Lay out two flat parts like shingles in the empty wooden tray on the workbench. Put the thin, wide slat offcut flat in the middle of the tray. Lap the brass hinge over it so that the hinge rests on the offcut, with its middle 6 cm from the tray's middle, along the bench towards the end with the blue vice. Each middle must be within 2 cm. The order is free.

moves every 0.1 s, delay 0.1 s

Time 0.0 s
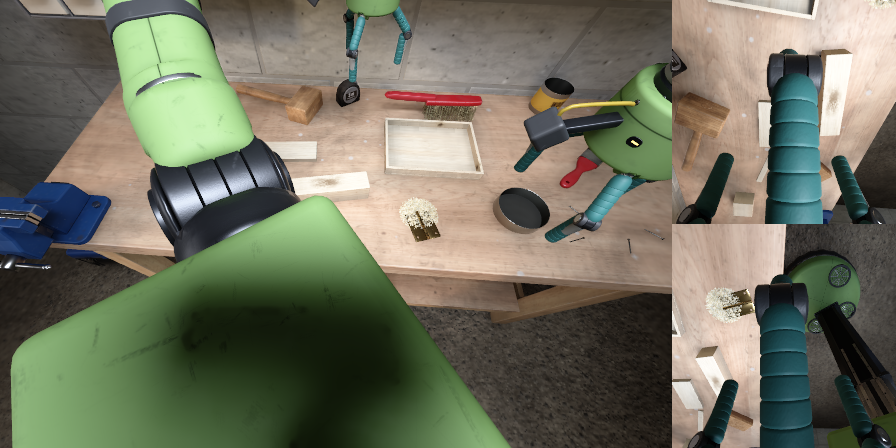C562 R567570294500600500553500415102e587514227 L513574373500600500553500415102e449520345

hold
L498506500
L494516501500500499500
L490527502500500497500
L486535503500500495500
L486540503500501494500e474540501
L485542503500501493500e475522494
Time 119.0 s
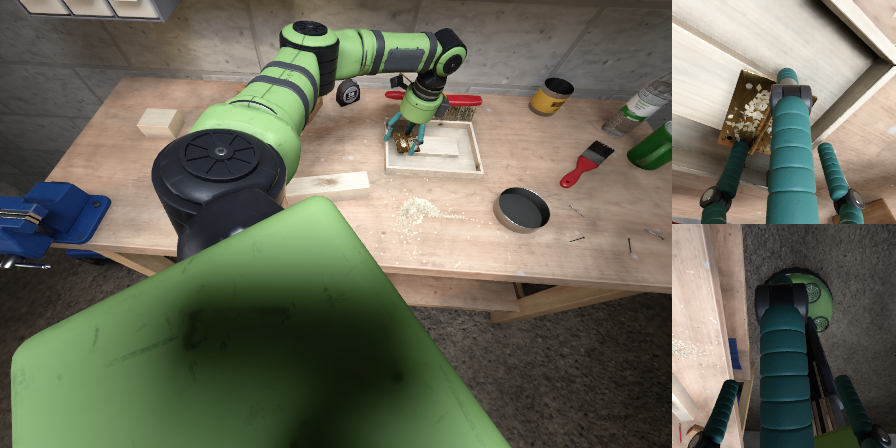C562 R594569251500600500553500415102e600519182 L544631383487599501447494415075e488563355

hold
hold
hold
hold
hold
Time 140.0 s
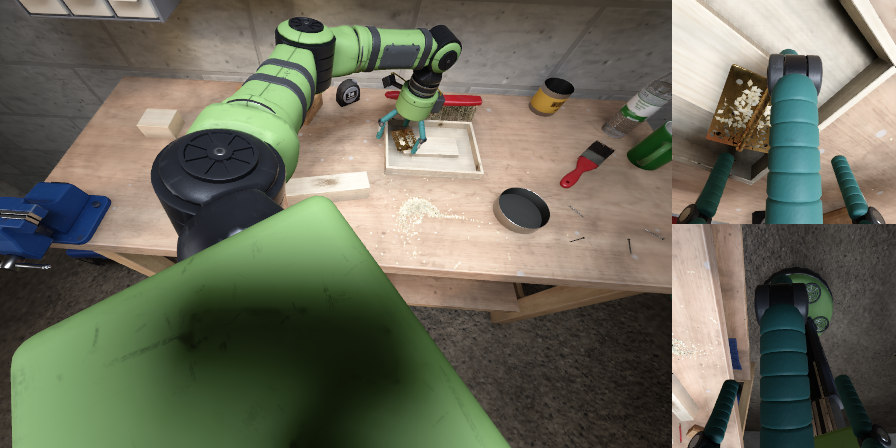C562 R594569251500600500553500415102e600519182 L541631384486599500459494409102e487562355

hold
hold
hold
hold
hold
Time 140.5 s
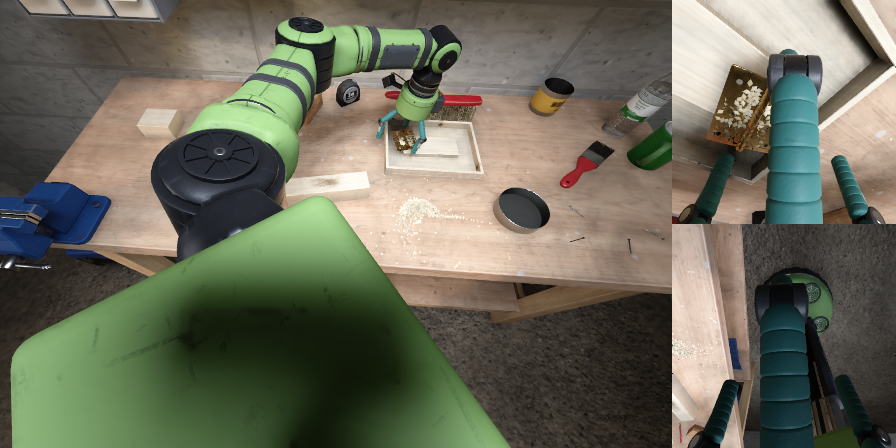C562 R594569251500600500553500415102e600519182 L541631384486599500459494409102e487562355

hold
hold
hold
hold
hold
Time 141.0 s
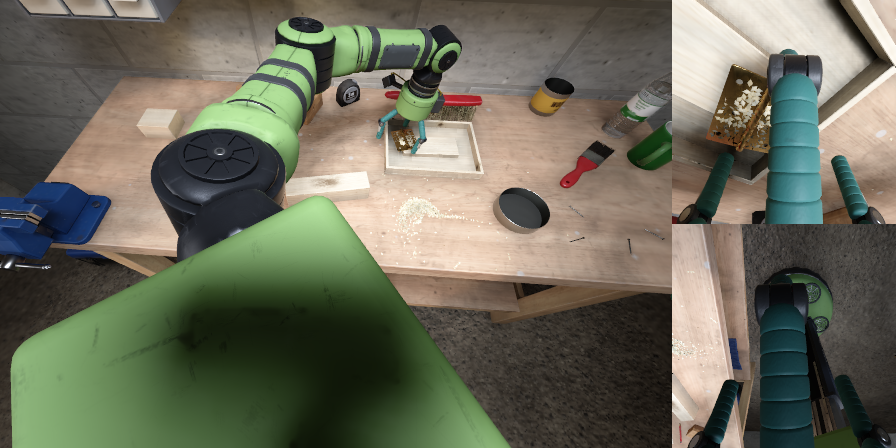C562 R594569251500600500553500415102e600519182 L541631384486599500459494409102e487562355

hold
hold
hold
hold
hold
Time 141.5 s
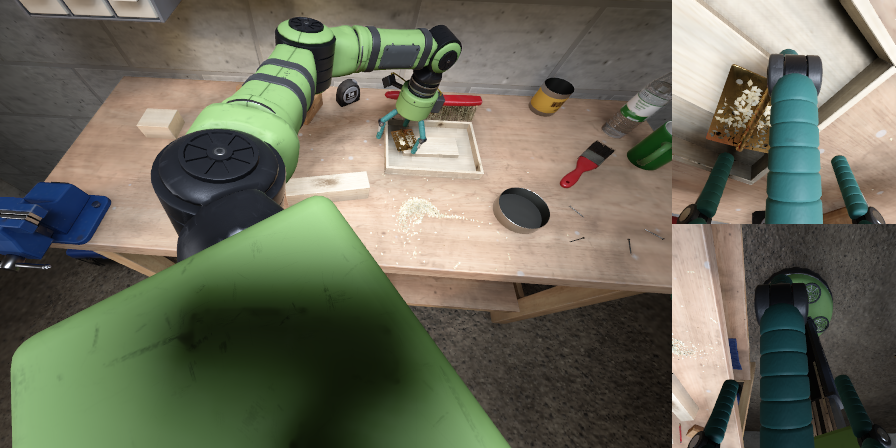C562 R594569251500600500553500415102e600519182 L541631384486599500459494409102e487562355

hold
hold
hold
hold
hold
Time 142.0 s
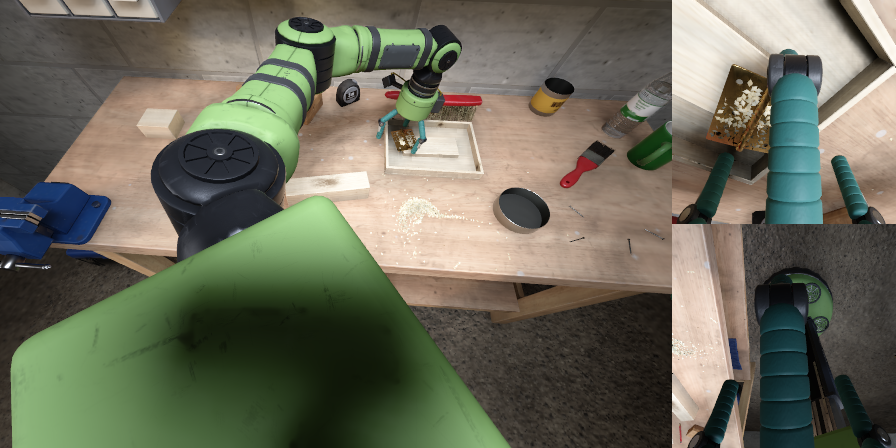C562 R594569251500600500553500415102e600519182 L541631384486599500459494409102e487562355

hold
hold
hold
hold
hold
